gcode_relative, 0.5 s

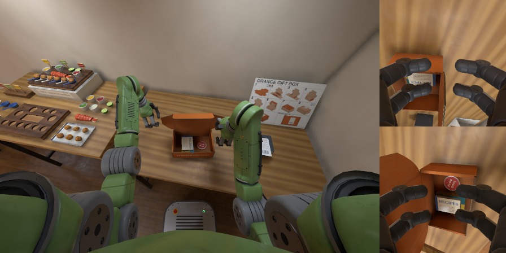R 442 -152 1069, 33 10 -94, -94 -1 -33, 33, tips 19 -25 131, 18 24 131, -18 24 131, -18 -24 130. L 548 193 1031, 0 -24 -97, 100 6 -1, 28, tips 18 22 130, 18 -22 131, -18 -22 131, -18 22 131. Base. Head 0 54. Camera 105 0 1606, 58 0 -81, 0 -100 0

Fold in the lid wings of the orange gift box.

T1 G91 G1 X56.5 Y-75.8 Z-21.0 A5.5 B11.6 C2.0 S28.0
T1 M100 (thumb) 0.2 1.8 0.1
T1 M100 (index) 0.0 -1.1 -0.2
T1 M100 (middle) 0.0 -1.9 -0.6
T1 M100 (ring) 0.0 1.1 0.0
T2 G91 G1 X0.0 Y0.0 Z0.0 A0.0 B0.0 C0.0 S27.7
